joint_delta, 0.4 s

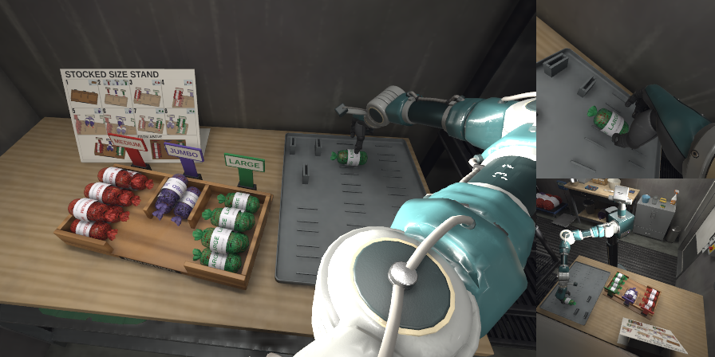R joints 86 112 -111 79 71 -34 41, 242 -758 923, -1 0 -100, 52 -85 -1, 40, tips 15 9 125, 15 85 125, 6 43 74, -10 40 66, -22 39 59. Torso joints 752. Base. Head -55 48. Camera 95 -72 1472, 38 -54 -75, -82 -57 0

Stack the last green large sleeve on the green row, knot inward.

R499487481488477513541499t500499500i500500500m500500500r500500500l500500500 E500500
